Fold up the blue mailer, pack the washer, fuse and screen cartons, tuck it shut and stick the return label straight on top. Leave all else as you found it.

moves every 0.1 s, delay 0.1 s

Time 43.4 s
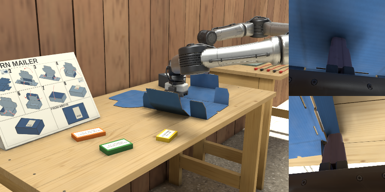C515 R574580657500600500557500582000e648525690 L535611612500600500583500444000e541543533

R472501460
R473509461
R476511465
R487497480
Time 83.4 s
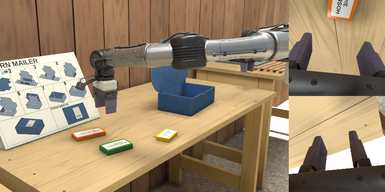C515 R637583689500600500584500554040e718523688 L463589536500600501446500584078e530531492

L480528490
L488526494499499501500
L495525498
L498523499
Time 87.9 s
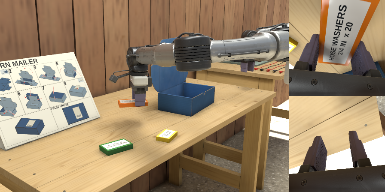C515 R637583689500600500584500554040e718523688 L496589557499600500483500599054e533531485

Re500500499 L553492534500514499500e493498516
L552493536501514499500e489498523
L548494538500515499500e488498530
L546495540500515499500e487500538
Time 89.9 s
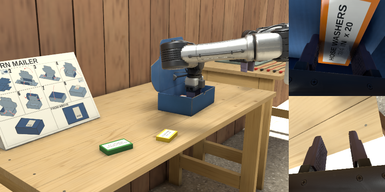C515 R637583689500600500584500554040e718524688 L557607625501600500555500583054e526542551

hold
L500501500500500500500
hold
L500500500
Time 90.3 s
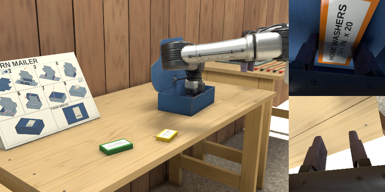C515 R637583689500600500584500554040e718523688 L557610625500600500555500583065e526543551

hold
hold
hold
L500492500
L500481500
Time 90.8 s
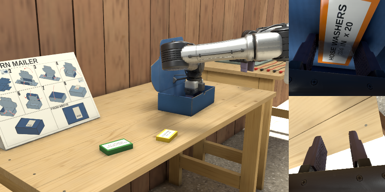C515 R637583689500600500584500554040e718523688 L557609625500600500555500583065e526543551

L499466500
L499456500
L498454498500502500500
L497458494500505500507
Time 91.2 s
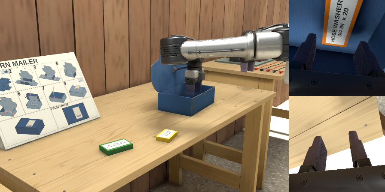C515 R637583689500600500584500554040e718523688 L556597625500600500555500583065e525537550

L492470485500512500500
L486483477500519500500e494487474
L481494470499524500500
L479498467499526500500
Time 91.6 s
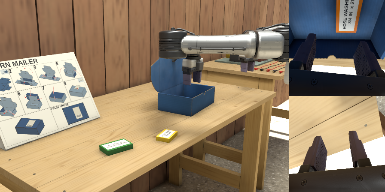C515 R637583689500600500584500554040e718524688 L553584619500600501568500573065e524531543

L479500466500527500500
L479501465500528500500
L479500465500528500500
L478500466500528500500
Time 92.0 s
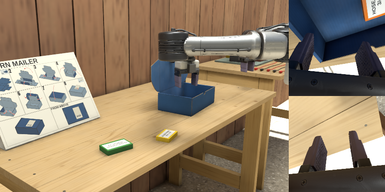C515 R637583689500600500584500554040e718524688 L544583602500600500593500536072e523530526

L478500466500528501500
L479500466499528501500
L479500466499528500500
L478500466500528500500
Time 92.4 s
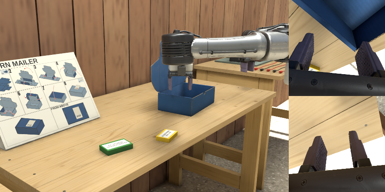C515 R637583689500600500584500554040e718524688 L535583588500600500600500496072e525530509

L478500470500526500500
L480500477500522500500
L487500488500514500500
L495500496
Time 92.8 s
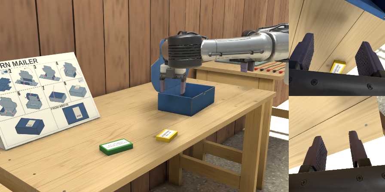C515 R637583689500600500584500554040e718524688 L527583576500600500593500463072e529530495

hold
hold
B500500501
B500500509
B500500523
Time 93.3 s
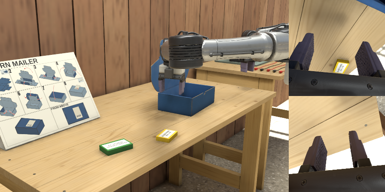C515 R637583689500600500584500554040e718524688 L526583576500600500592500461072e529530494

B500500539
L499500499 B500500554
B500500564
B500500570
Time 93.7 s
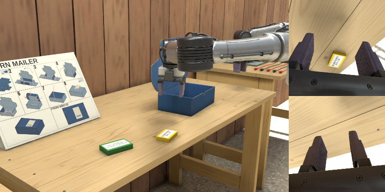C515 R624583685500600500578500562040e704524692 L525583561500600500596500470072e536530480

B500500571
B500500569
B500500561
B500500550
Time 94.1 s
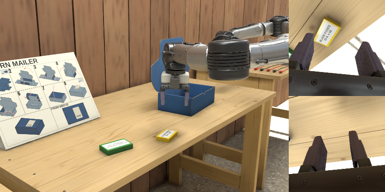C515 R597583672500600500564500577040e675524696 L526583531500600500600500491072e554530454

B500500535
B500500518
hold
hold
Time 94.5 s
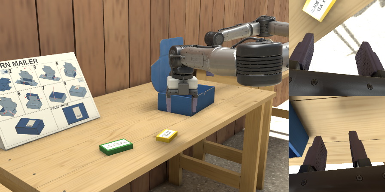C515 R585583663500600500555500583040e659524696 L530583515500600501600500502072e566530441

hold
hold
L499500499500501500500
L495500499500504500500
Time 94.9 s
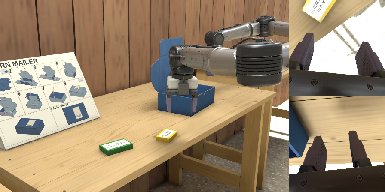C515 R585583664500600500555500583040e659524696 L530583515500600500600500502072e565530442

L490500498500508500500
L481500495500515500500
L473500493500520500500
L470499492499523500500
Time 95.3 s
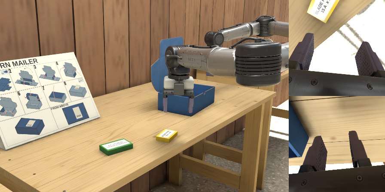C515 R585583664500600500555500583040e659524696 L525583514500600500599500489072e565530442

L471499493499522501500
L477500494500518501500
L485500496500512500500
L493500498500506500500
